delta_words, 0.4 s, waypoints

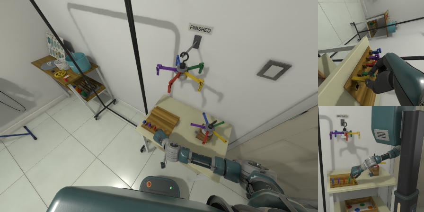R 17 716 276, 23 81 53, -89 -5 46, 0, tips 15 36 124, 16 57 125, 6 44 71, -10 40 63, -21 39 57. Base. Camera 788, 0 80 60, 100 0 0

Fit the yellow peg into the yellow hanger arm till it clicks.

R right 8 up 34 near 3 cw 4t501510497i502490496m500500496r500500496l500500497 B500500500
